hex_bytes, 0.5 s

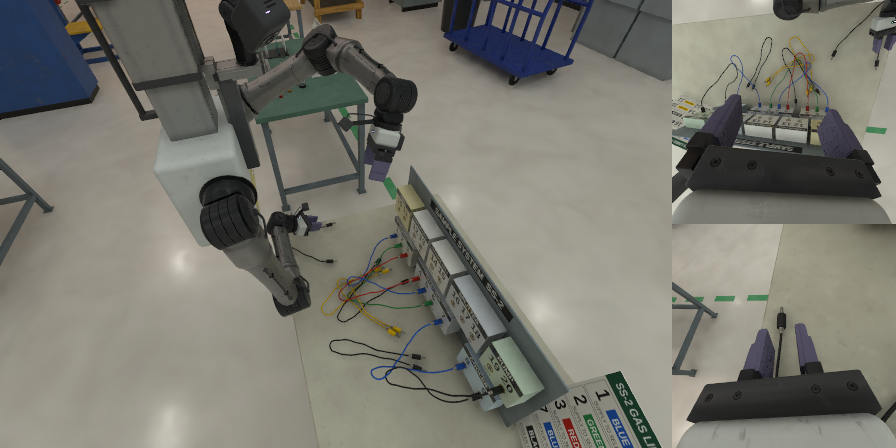R -145 975 882, 78 47 41, 46 0 -89, 29. L 63 509 641, -27 92 -29, -8 28 96, 94. Base. Camera 1033, -5 74 67, 100 6 0

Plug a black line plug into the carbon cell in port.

7C480F9448098017FEB1D800800800800800800000800800800
